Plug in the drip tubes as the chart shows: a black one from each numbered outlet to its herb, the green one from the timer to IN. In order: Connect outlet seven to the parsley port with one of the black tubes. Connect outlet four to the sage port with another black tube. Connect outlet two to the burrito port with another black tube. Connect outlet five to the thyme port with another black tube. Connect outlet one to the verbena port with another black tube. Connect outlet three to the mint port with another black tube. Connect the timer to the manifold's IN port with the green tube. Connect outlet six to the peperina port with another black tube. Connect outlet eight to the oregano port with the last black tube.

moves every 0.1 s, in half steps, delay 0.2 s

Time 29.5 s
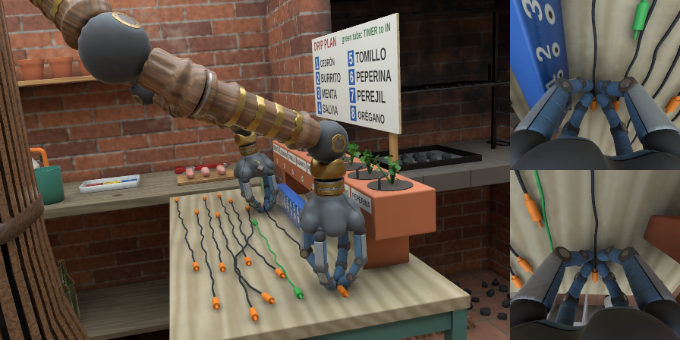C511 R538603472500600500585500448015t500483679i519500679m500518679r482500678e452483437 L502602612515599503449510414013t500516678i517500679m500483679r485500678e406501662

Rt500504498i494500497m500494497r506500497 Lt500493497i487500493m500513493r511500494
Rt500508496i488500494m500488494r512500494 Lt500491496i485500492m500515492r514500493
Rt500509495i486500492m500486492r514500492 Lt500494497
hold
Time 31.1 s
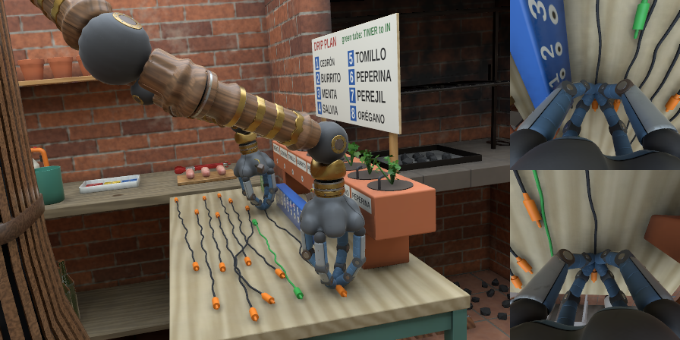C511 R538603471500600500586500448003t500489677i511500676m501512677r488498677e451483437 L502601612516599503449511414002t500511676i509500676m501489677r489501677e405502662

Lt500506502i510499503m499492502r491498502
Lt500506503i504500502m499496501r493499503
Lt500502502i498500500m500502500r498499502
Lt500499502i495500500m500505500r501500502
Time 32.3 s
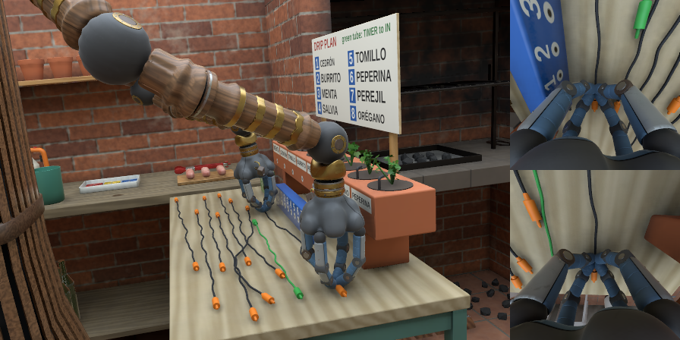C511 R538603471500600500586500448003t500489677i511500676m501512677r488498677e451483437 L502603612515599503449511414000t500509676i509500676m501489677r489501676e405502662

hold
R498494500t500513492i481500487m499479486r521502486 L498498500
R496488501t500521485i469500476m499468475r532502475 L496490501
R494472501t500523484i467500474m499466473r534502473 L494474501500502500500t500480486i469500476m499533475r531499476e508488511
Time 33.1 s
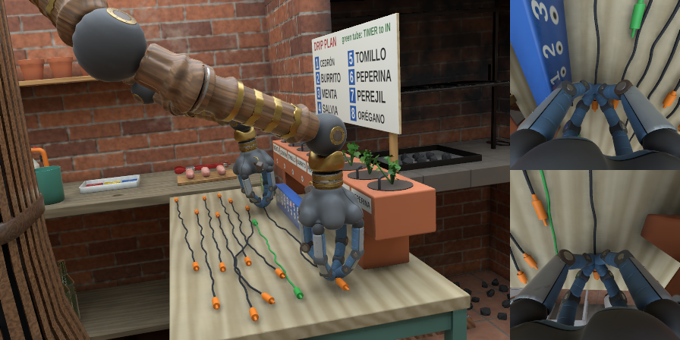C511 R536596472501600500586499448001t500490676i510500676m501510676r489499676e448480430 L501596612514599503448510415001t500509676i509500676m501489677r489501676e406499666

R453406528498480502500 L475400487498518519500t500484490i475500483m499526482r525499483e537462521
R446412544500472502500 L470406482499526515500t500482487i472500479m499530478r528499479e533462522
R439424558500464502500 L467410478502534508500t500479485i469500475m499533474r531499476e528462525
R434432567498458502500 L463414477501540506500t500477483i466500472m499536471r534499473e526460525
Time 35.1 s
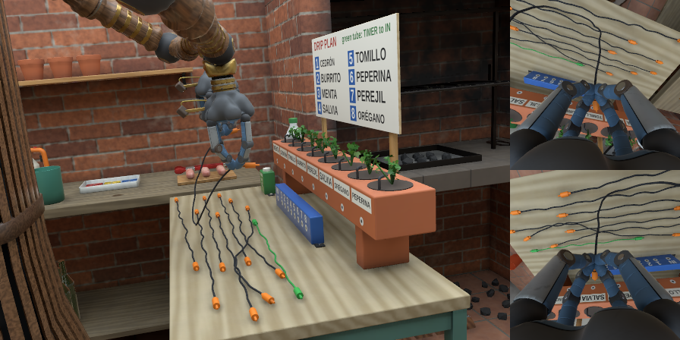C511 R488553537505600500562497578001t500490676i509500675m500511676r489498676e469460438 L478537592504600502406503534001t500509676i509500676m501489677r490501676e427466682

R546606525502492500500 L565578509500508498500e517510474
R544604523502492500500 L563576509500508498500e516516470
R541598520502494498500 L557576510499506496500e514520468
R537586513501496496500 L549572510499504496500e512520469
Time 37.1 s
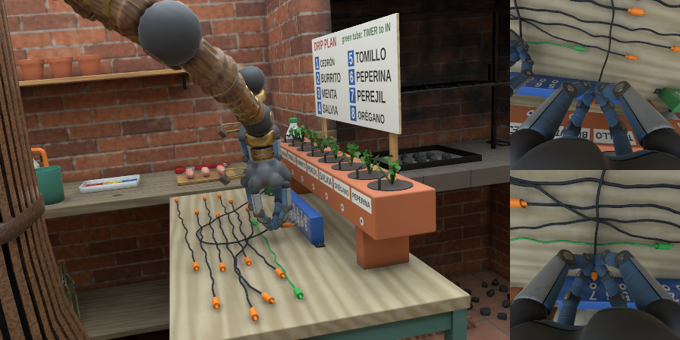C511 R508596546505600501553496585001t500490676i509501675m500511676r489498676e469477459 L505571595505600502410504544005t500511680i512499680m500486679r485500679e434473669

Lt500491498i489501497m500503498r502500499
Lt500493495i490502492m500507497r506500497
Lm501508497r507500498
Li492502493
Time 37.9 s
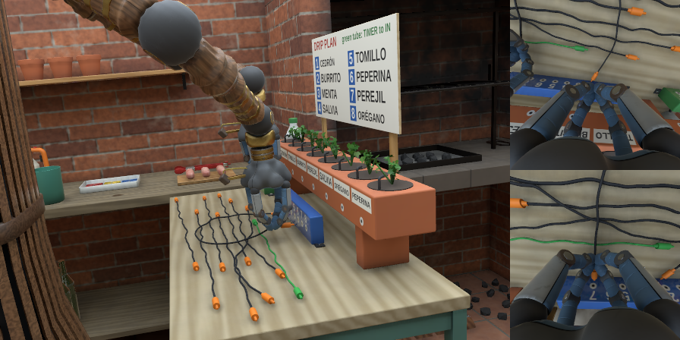C511 R508596546505600501553496585001t500490676i509501675m500511676r489498676e469476459 L505571595505600502410504544001t500509680i511498681m499488679r487500679e434473669

R496502499504504489500 Lt500495497r504500497
R496504499503506487500
R496502499501504487500 Li492500496m500504498
R496500501501502494500t500522484 Lr504499498
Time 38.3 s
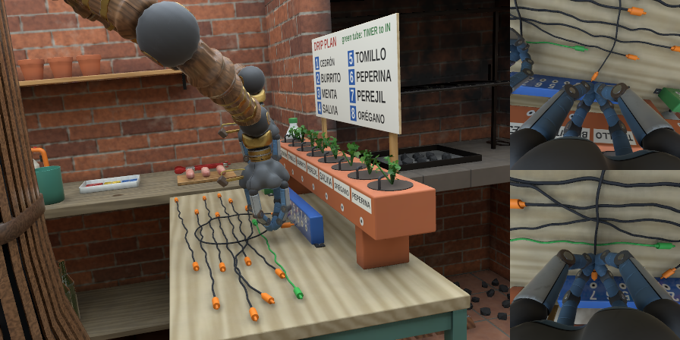C511 R508596546511599502554492584001t500490676i509501675m500511676r489498676e467478457 L505571595505600502410504544001t500509680i511498681m499488678r487500678e434473669

hold
Lr504499498
hold
Lt500496497i493500496
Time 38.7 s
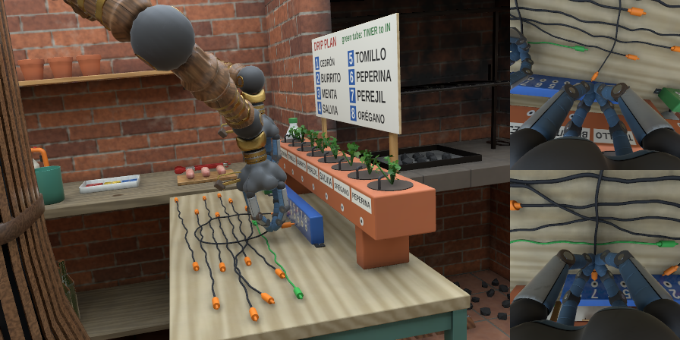C511 R508596546515599503555490583001t500490676i509501675m500511676r489498676e466479456 L505571595505600502410504544001t500509679i511498681m498488679r487500678e434473669

hold
L496498501
L496496501r503499498
hold
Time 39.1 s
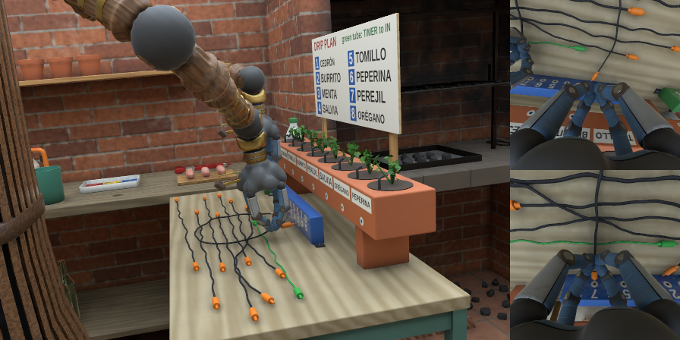C511 R508596546515599503555490583001t500490676i509501675m500511676r489498676e466479456 L505571595505600502410504544002t500509679i511498680m498488679r487500678e434473669

Lm500503498
hold
hold
R500500500 Lt500496498
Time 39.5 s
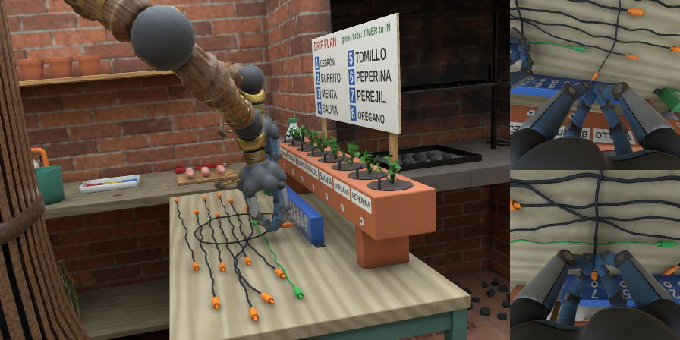C511 R508596546515599503555490583001t500490676i509501675m500511676r489498676e466479456 L505571596505600502410504544002t500509679i511498680m498488678r486500678e433473669

R504500501 Li494500496
R511498502502500498500
R517498503
R517500503 Lt500497498
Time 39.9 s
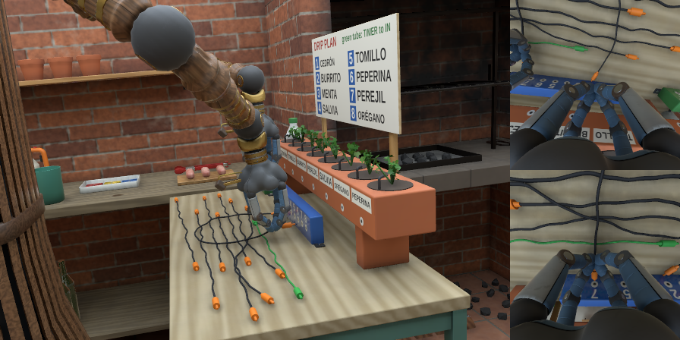C511 R509597546515599503555489583001t500490676i509501675m500511676r489498676e466479457 L505571595505600502410504544002t500509679i511497680m498487678r486500678e433473669

R513502503 Lt500502499i501500499m500498500r498500501
R511504502 Lt500500499i499500499m500502500r502500501
R509504502
R507502503 Lt500499500i497499500m500503500r504499500
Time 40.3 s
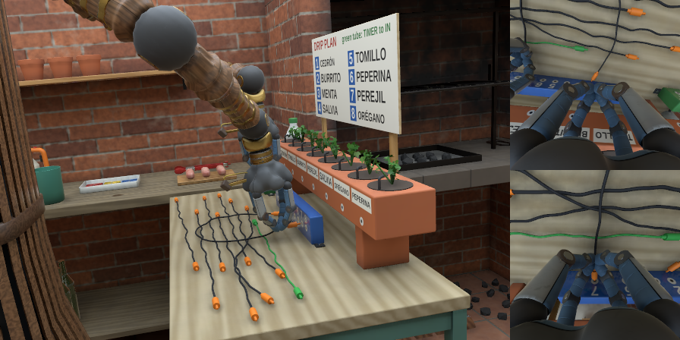C511 R513597547515599503555489583001t500490676i509501675m500511676r489498676e467479459 L505571596505600502410504544004t500510678i512497680m498486678r485500678e434473669

R508500500502500498500 Lm500504500r506499500
R513498501501500494500e506496507 Lm500505499r506499499
R515496501500500492500 Lt500503500r507500499
R517494503502500491500 Lt500500498i495499496m500505496r507500495
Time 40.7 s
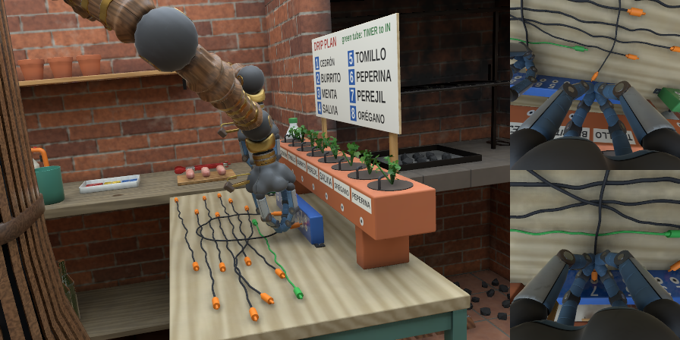C511 R514598547516599504555488583001t500490676i509500675m500510676r489498676e467479460 L504571595505600502410504544004t500511679i512497681m498487680r487500681e433473669

R519496502502500489500 Lt500499498i494499496m500506496r507499495
R523496501502500489500t500523483 Lt500493495i488499492m500512492r513499491
R527496502502500489500 Lt500498499i495499497m500505497r506499496
R529496502502500489500
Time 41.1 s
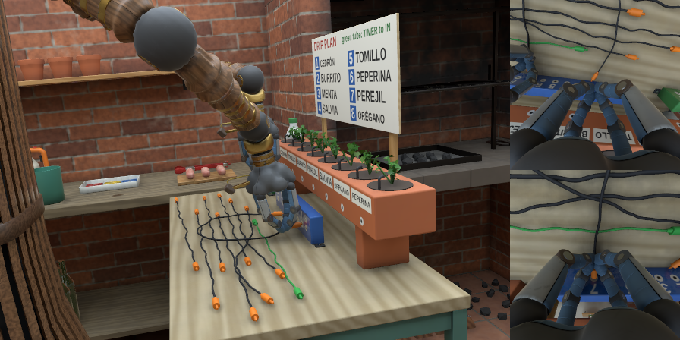C511 R516598548521598504554484583001t500489677i509499675m501510676r490497675e467479459 L504571595505600502410504544004t500512678i511498679m498488679r488501680e434473669

R529496500502500489500
R529494500
hold
Lm501504497
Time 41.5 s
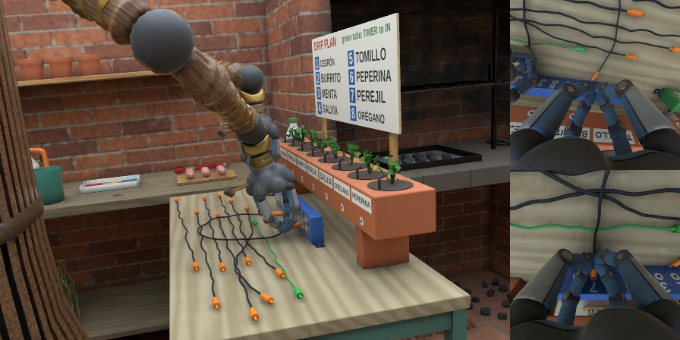C511 R517598548525597506553481583001t500488677i509498675m502508675r490495675e466480459 L504571595505600502410504544004t500512678i511498679m498488679r488501679e434473669

Li496499498
Lr506500497
R522494497 Lt500499499
R518494496
R511492496
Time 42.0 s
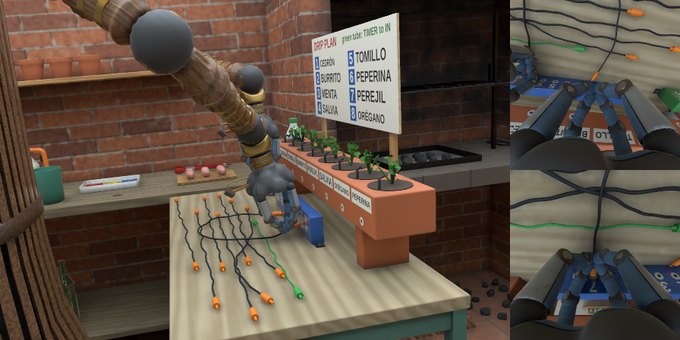C511 R517598548525597506553481583001t500487677i509497675m502508675r490495675e466480459 L504571595505600502410504544004t500512678i511498679m498487678r488500679e434473669

R505490495 Lm500504498
R507488496
R512488498
R516490499
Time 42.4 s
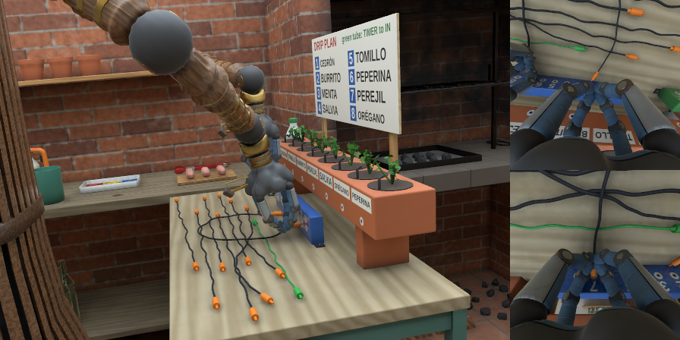C511 R516598547526596506553481583001t500488677i509498675m501508675r490496675e466480457 L505571596505600502410504544005t500512677i511498679m498488678r488501679e434473669

R521494502
R523496501 Lr505500497
R525496501e511492512
hold
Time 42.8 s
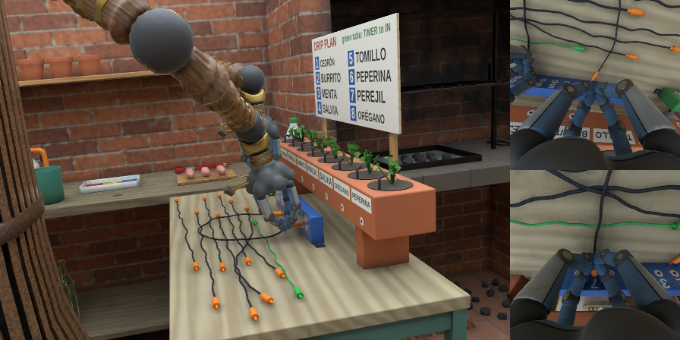C511 R517597548526596506553481583001t500488677i509498675m501508675r490496675e466480458 L504571595505600502410504544005t500512677i511498679m498487679r488501679e434473669

Li497500498
hold
hold
hold
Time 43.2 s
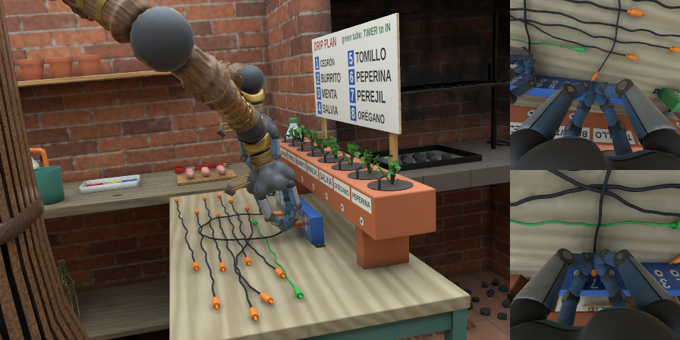C511 R518597548526596506553481583001t500488677i509497675m501508675r490495675e467479458 L504571595505600502410504544005t500512677i511498679m498488678r488501679e434473669

hold
hold
hold
hold
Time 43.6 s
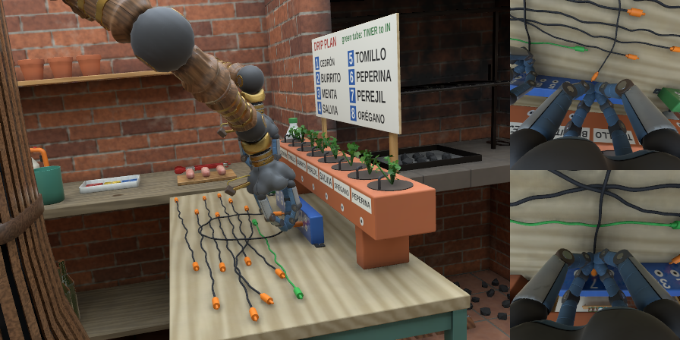C511 R518597548526596506553481583001t500488677i509497675m501508675r490495675e467479458 L504571595505600502410504544005t500512677i511498679m498488678r488501679e434473669

hold
hold
hold
hold
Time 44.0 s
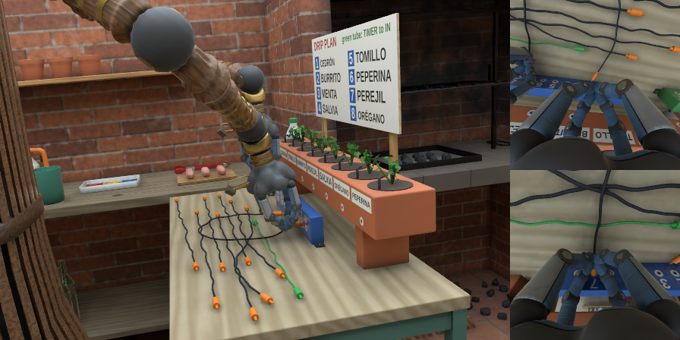C511 R518597548526596506553481583001t500488677i509497675m501508675r490495675e467479458 L504571595505600502410504544005t500512677i511498679m498488678r488501679e434473669

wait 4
R520494498
R509494496
R501494494i469503475m499470475r532504475
R499494494t500517489i478502484m499479484r523504484
R499494496t500502497i497502496m499498496r503504496
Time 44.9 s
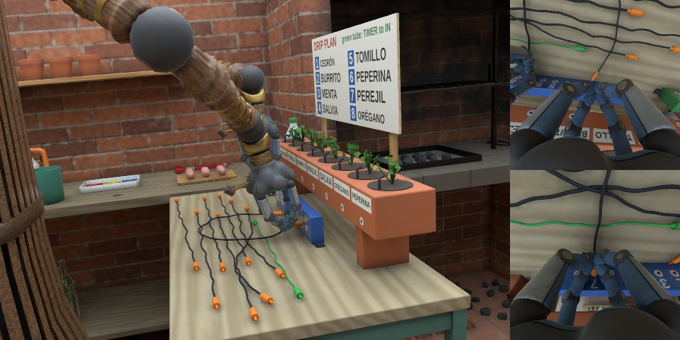C511 R517597547526596506553481583001t500488677i509498675m501508675r490496675e466480457 L505571596505600502410504544005t500512677i511498679m498488678r488501679e434473669

Rt500491502i512502503m499513503r489504503
Rt500489502i514502504m499514504r487504503
Ri514502505m499514505r487504505 Li496499498
R496498499t500496501i507501502m500506502r494501502
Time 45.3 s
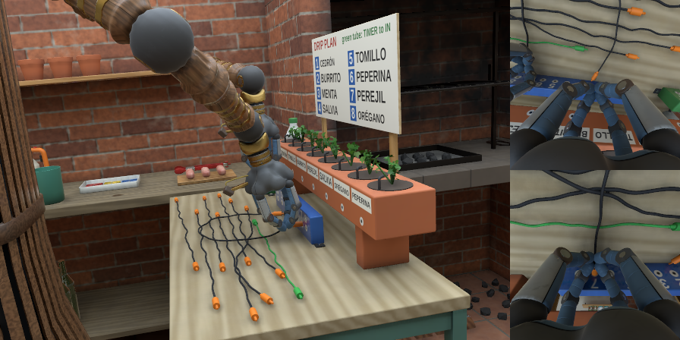C511 R517596547527596506553480583017t500481678i517499677m500517677r482499677e466480456 L505571596505600502410504544005t500512677i511498679m498488678r488501679e434473669

R494488499i502500500r499500500
R489476498i499500500m500499500
R483456497499500506500
R478438494497500513500t500501500i499500500e522462489
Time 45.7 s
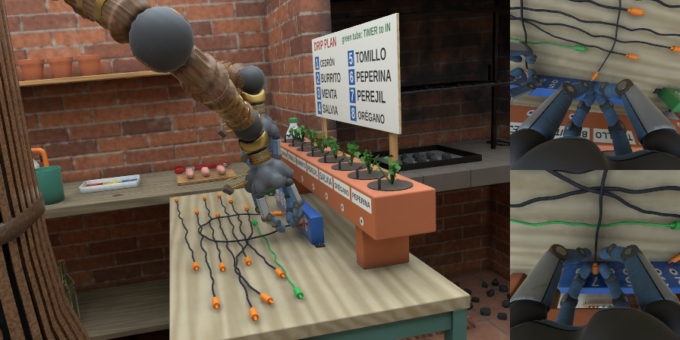C511 R516594547527596506553480583027t500477679i524500679m500523679r477500679e466479455 L505571596505600502410504544005t500512677i511498679m498488678r488501679e434473669

R478424490495504524500e531450493
R476422485494508530500e527454494 L498500500
R476446464497520525500e506474478
R477474441499532515500 L499498496
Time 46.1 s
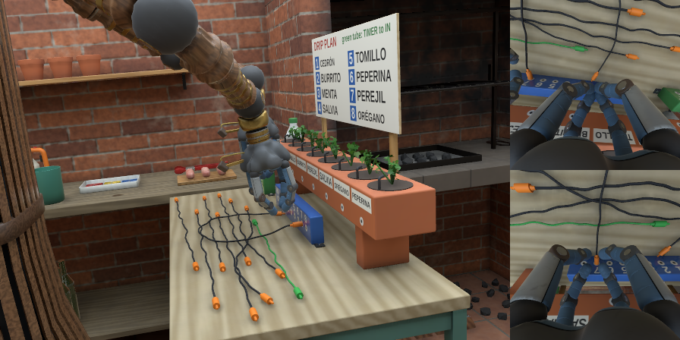C511 R511579544513599502557491581025t500477679i523500679m500523679r477500679e470470451 L505571596505600502410504544005t500512677i511498679m498488678r488501679e433473669

R477492427500540508500 L503498475500502500500m501503498
R475498421499544506500 L508498451500506500500i496500498
R477500419499546504500e458512447 L516498423500510500500
R479500421499544504500e456510448 L526498402500512500500r505501497
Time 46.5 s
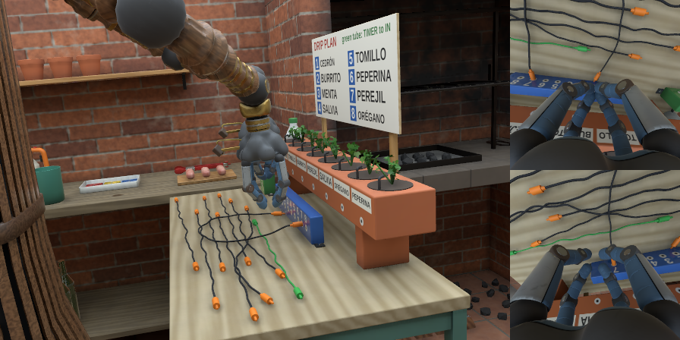C511 R506576530506600500579496562025t500478679i523500679m500523679r477500679e463471439 L506571590505600501411504546005t500512677i511498679m498487678r488501679e436473665

R482502422501544504500e452512449 L529498394500512498500
R482502422500544502500 L529498396500512498500
R480500423500544502500 L529502412500510498500e543492411
R478498423500544502500 L526506431500506498500e533490424
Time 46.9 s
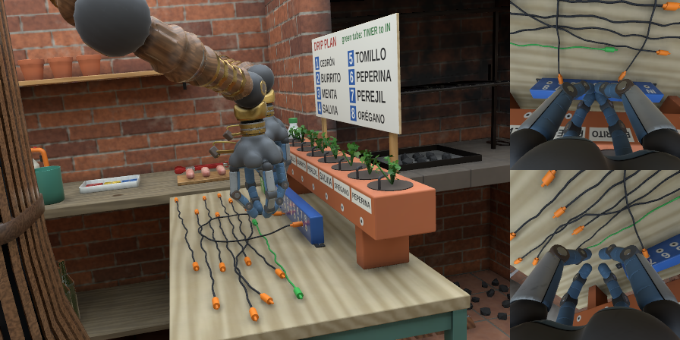C511 R502576512503600499595497531025t500478679i523500679m500523679r477500679e451473426 L512571568504600501416503554005t500512677i511498679m498487678r488501679e447473647

R480498423500544502500 L523508463
R482500424501544504500 L516510488
R484502424501542504500e446506466 L507508503
R484508426500540502500e449506470 L499502504
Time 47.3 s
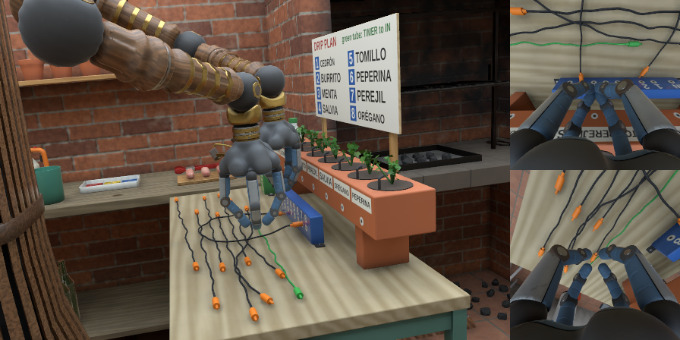C511 R498576494501600500600499498025t500478679i523500679m500523679r477500679e436476415 L518573558505600502417503556005t500512677i511498679m498487678r488501679e452472635

R484530436498528500500e456512483
R485554450498514500500e469518496 Lr505500497
R488570462500506500500e481522506
R490572471
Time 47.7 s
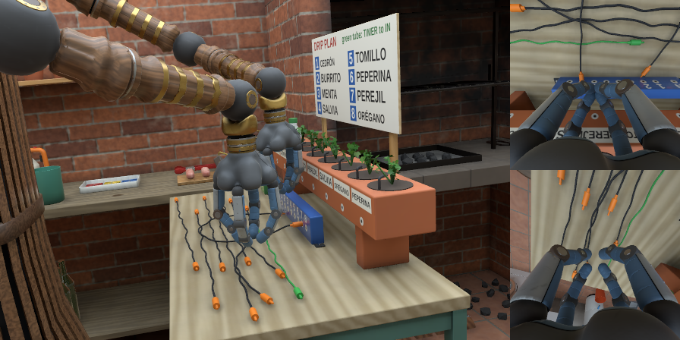C511 R495583480500600500597500476025t500478679i523500679m500523679r477500679e425478410 L518574558505600501417504556005t500512677i511498679m498487678r488501679e452472635

R494554483
R496532493
R496514501
hold
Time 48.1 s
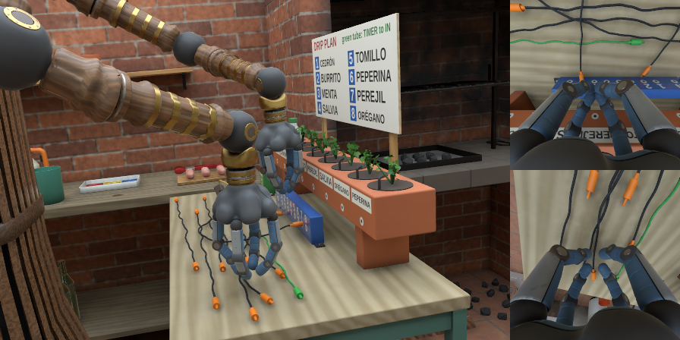C511 R495596475500600500597500475025t500478679i523500679m500523679r477500679e423483412 L518574558505600501417504556005t500512677i511498679m498487678r488501679e452472635

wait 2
R498498500
hold
L498498502
Lr504500498
hold
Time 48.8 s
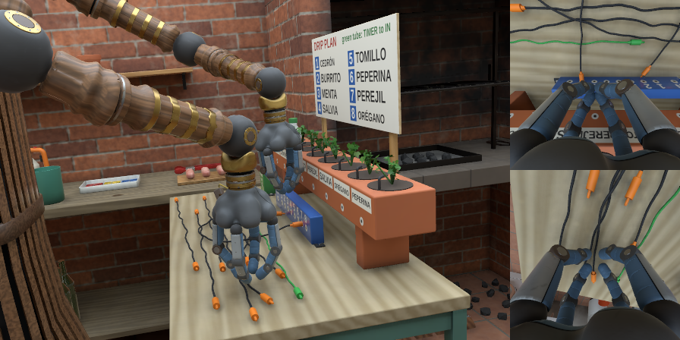C511 R494597475500600500597500475025t500478679i523500679m500523679r477500679e423483412 L518574558505600501417504556005t500512677i511498679m498487678r488501679e452472635

hold
hold
hold
hold
hold
hold
hold
hold
hold
hold
hold
hold
hold
Lr505500497
hold
hold
hold
hold
Lm500503498
hold
hold
hold
hold
hold
hold
hold
hold
hold
hold
hold
hold
hold
hold
hold
hold
Lm501504498
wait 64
Lr505501498
hold
hold
hold
hold
hold
Lr505500497
hold
hold
hold
hold
Lm500503498
hold
hold
hold
hold
hold
hold
hold
hold
hold
hold
hold
Lt500500499i498499498m501502499r503500498
Lt500506500i506499500m501496500r496500499
Lt500512501i514499501m501489501r489500500
Lt500513501i515499501m501487501r487500500
Lt500508501i511500501m500491501r490500501
Lt500502501i504501501m500496501
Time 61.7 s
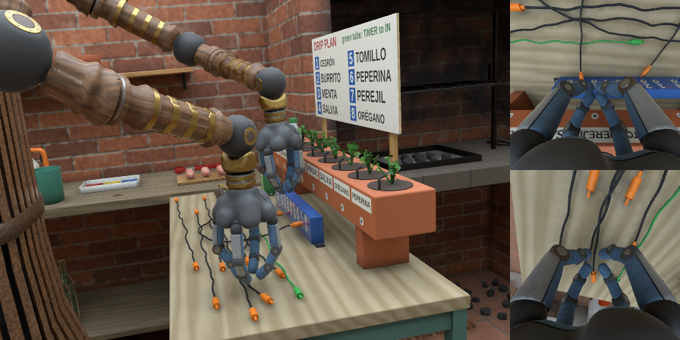C511 R494597475500600500597500475025t500478679i523500679m500523679r477500679e423483412 L518574558505600501417504556020t500521678i518497679m499481678r483501678e452472635

L496492503i501501500r499500501
L494480501t500499500i499502499m501501500
L482470500500500502500t500499500i499501499
L459466498499500506500t500499500i499501500r501499500
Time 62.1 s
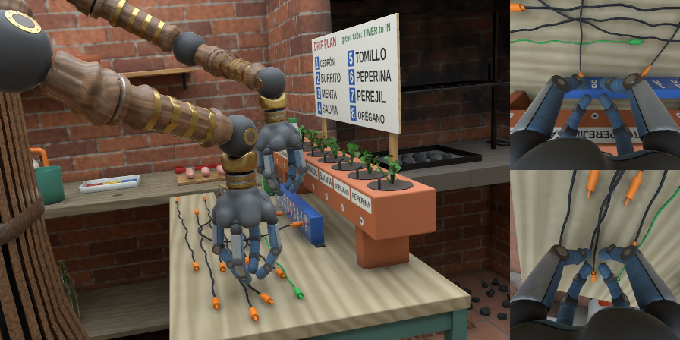C511 R494597475500600500597500475025t500478679i523500679m500523679r477500679e423483412 L518573558505600501417504556031t500525679i525498679m499475679r475501679e452472636

L448476515497502507500t500499500m500501500
L446498546499506504500t500499500i499501500m500501500e479504554
L451516576500510502500e467506568
L459524597500514498500t500499500i499501500m500501500r501500500e457508578
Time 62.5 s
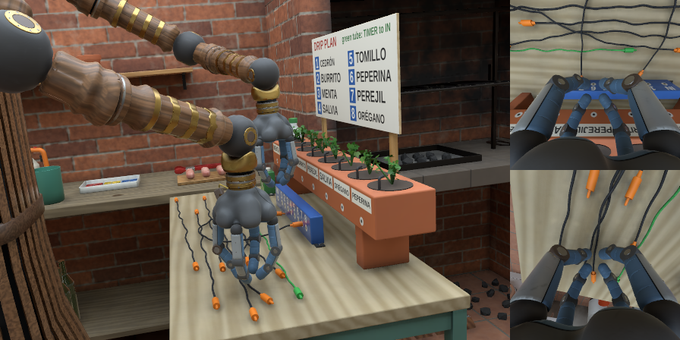C511 R494597475500600500597500475025t500478679i523500679m500523679r477500679e423483412 L510567560502600500418502557028t500524679i524499679m500476679r476500679e448472645

L465530605500514498500e452506582
L465530607502512498500e451504576
L469538596502512498500e454506561
L475554577e461512539
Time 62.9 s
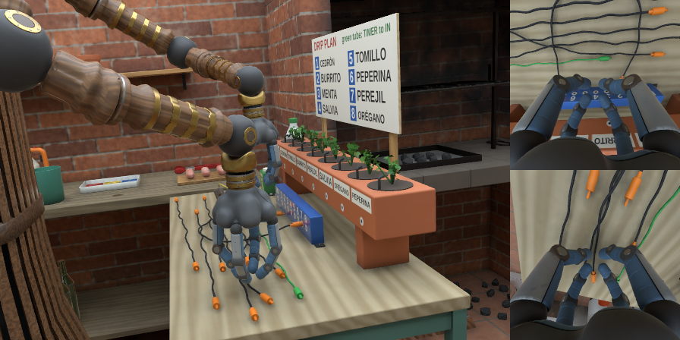C511 R494596475500600500597500475025t500478679i523500679m500523679r477500679e423483412 L501573581504600500424503565026t500523679i523500679m500477679r477500679e437473664

L481570557500504500500e469522517
L485578544e476528501
L490568529e484526491
L493548516e493520487
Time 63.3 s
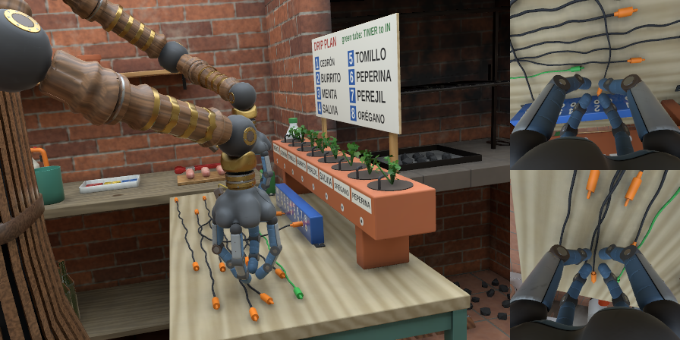C511 R494596475500600500597500475025t500478679i523500679m500523679r477500679e422483412 L497587596505600500428504569026t500523679i523500679m500477679r477500679e429478670

L497526507
L496510503
hold
hold
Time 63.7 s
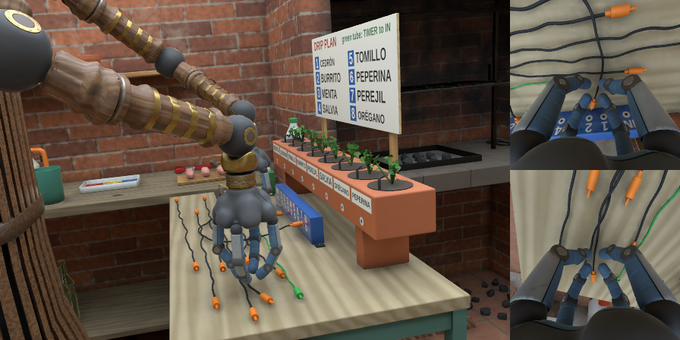C511 R494597475500600500597500475025t500478679i523500679m500523679r477500679e423483412 L496596599505600500428504569026t500523679i523500679m500477679r477500679e428481668

hold
L511502502
L523506501
L531512500
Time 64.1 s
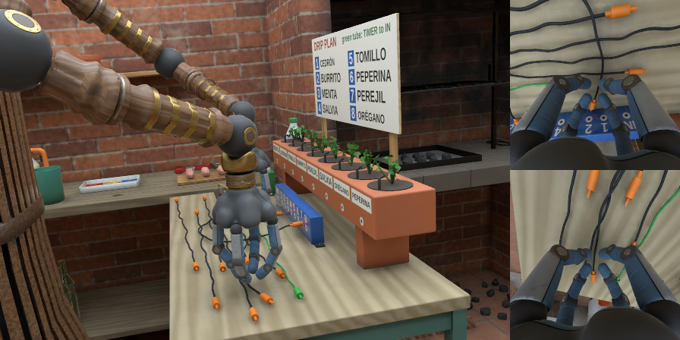C511 R494596475500600500597500475025t500478679i523500679m500523679r477500679e423483412 L497597599505600500427504569026t500523679i523500679m500477679r477500679e428481668

L531516502
L519520502
L506520501
L498516502
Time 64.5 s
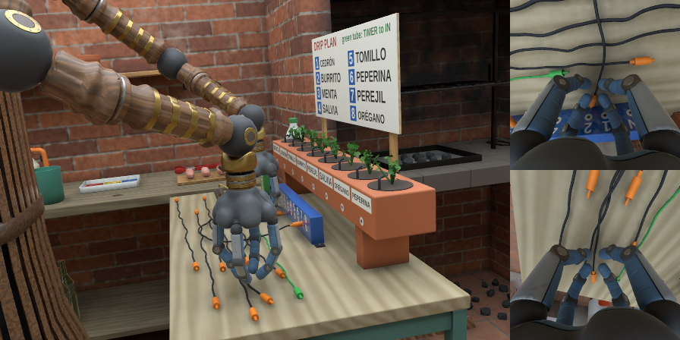C511 R495597475500600500597500475025t500478679i523500679m500523679r477500679e423483412 L503601599504600500427503569026t500523679i523500679m500477679r477500679e431482662

L496510503
L498508502t500498500i497500500m500503500r503500500
Lt500496501i496500500m500505500r505500500
Lr506500500
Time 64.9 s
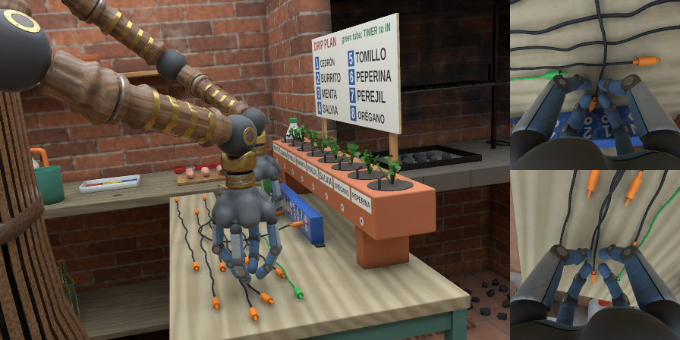C511 R494596475500600500597500475025t500478679i523500679m500523679r477500679e423483412 L503602599505600500427503569025t500522678i522500678m500477679r478500679e431483661

Lt500496501i496500501m500505500r506500500
L498508500t500496500i496500500m500505500r505500499
Lt500496500i495500500
Lt500496498i495500497m500506497r506500497
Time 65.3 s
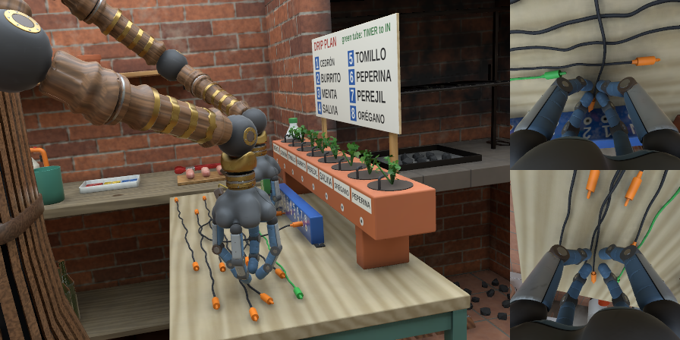C511 R494597475500600500597500475025t500478679i523500679m500523679r477500679e423483413 L503602600504600500427503569014t500516679i517500679m500483679r485500679e431483661

Lt500494497i490500495m500511494r512500495
Lt500491495i487500492m500515491r516500492
L498504500500500498500
hold
